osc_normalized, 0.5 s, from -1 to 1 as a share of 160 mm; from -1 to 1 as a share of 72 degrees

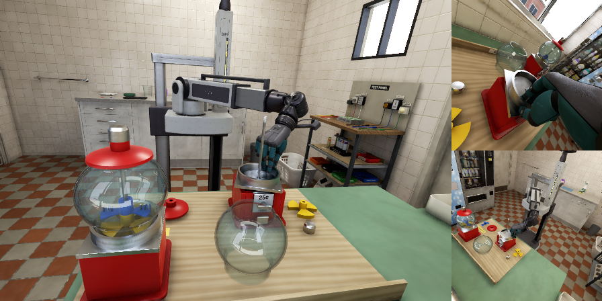R 643 235 145, 9 -12 -99, 59 -79 15, 9, tips 15 39 122, 24 64 123, 6 61 123, -8 32 78, -18 32 70. Base. Camera 1234 -17 401, -93 17 -32, 16 98 6

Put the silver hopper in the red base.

[-0.023, -0.035, 0.001, -0.002, 0.000, 0.080, 1.00, 0.010, 0.055, -0.023, -0.006, -0.039, -0.008, 0.000, -0.030, -0.012, 0.001, -0.003, -0.006, 0.004, -0.001, -0.006, 0.000, 0.000, 0.000]
